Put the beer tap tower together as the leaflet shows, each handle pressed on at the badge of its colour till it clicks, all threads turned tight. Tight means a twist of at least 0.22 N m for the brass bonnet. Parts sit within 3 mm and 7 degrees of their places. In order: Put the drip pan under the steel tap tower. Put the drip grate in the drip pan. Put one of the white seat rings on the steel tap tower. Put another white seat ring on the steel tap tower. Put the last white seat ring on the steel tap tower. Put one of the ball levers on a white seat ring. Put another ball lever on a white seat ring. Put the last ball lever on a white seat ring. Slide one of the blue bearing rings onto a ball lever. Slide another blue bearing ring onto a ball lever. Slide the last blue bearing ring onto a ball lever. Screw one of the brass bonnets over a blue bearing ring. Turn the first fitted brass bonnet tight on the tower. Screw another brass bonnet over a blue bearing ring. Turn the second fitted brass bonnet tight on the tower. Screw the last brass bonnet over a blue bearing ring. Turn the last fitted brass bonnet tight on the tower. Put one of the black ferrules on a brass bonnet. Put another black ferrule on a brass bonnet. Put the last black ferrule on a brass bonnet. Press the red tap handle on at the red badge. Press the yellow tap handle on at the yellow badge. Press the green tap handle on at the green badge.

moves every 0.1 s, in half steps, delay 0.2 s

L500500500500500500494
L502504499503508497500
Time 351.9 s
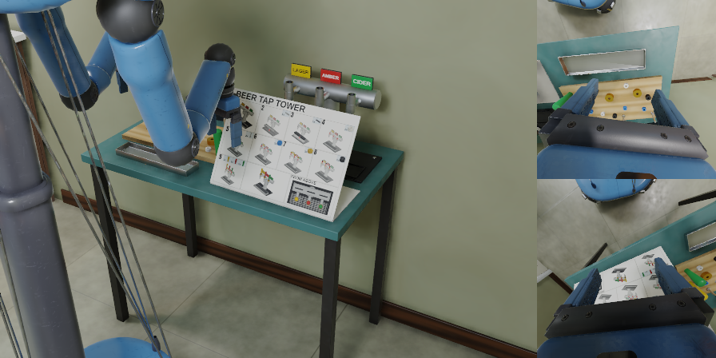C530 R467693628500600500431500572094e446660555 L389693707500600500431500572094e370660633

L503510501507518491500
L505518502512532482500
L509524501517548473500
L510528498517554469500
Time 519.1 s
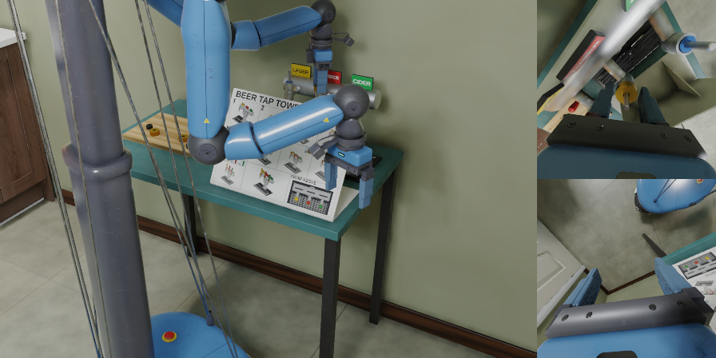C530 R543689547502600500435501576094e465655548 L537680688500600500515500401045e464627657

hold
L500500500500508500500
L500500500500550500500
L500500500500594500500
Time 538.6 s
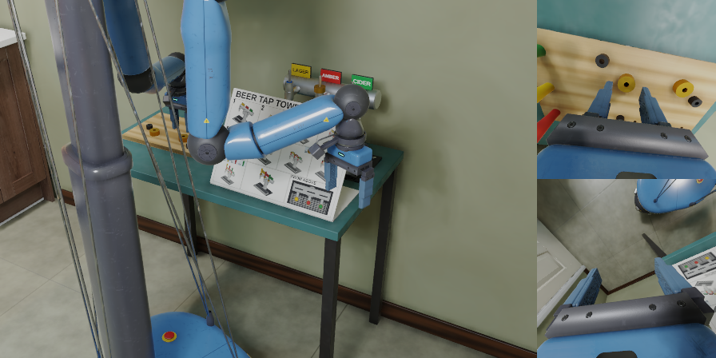C530 R543689547502600500435501576094e465655548 L424731724500600500413500549048e407654648

hold
L501510502
L501520502
L500530500
L500536500
L500532500
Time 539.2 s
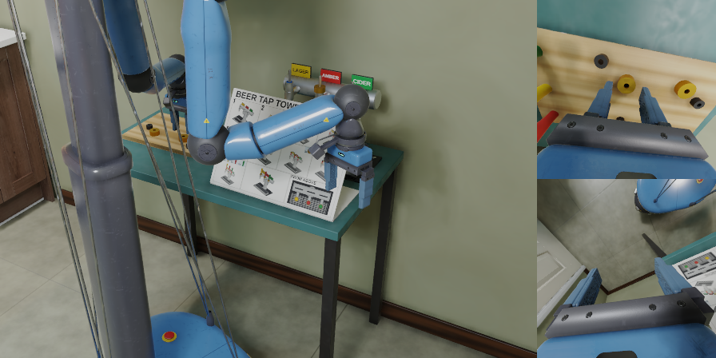C530 R543689547502600500435501576094e465655548 L424733724500600500413500549048e407653649

L500524500500500500460
L500514500500500500460
L500504500500500500460
hold
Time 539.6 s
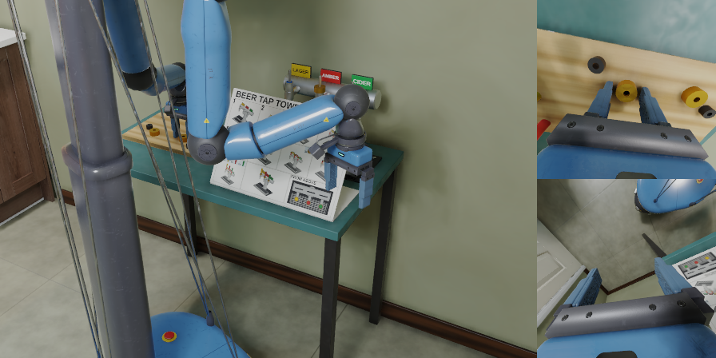C530 R543689547502600500435501576094e465655548 L424740724500600500413500549048e408653652

L500498500500500500465
hold
hold
hold
L506486499
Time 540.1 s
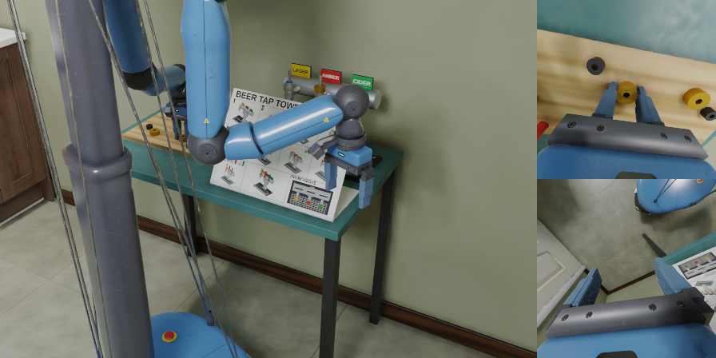C530 R543689547502600500435501576094e465655548 L424741724500600500413500549035e408653652

L516470496502500499500
L525462492
L530460489502500499500
L534458492
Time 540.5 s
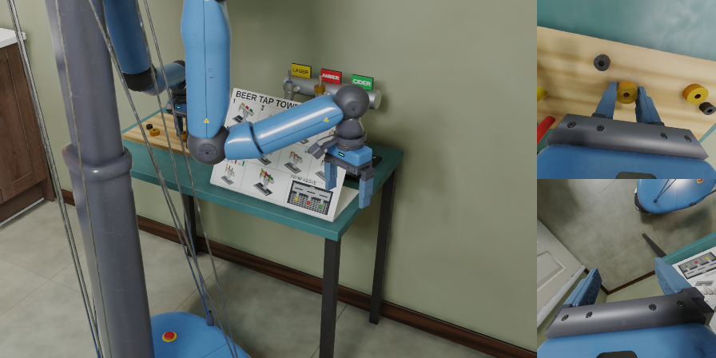C530 R543689547502600500435501576094e465655548 L426737724501600501413500549035e408653650

L540458491502500499500
L550450489504500498500
L562440485
L574430483503502496500
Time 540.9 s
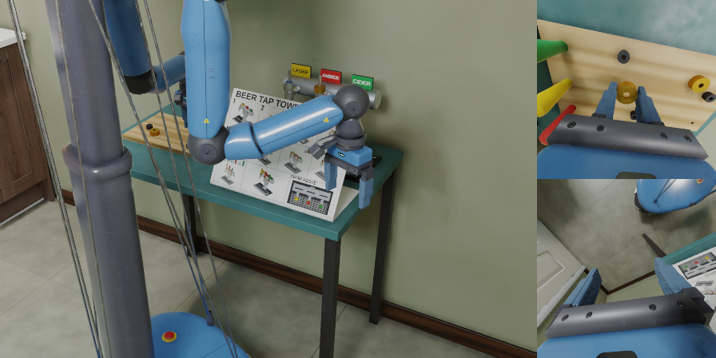C530 R543689547502600500435501576094e465655548 L434727722501600502413500549035e408654647

L580424481504502496500
L583422479
L586422480503500496500
L587424482504500496500
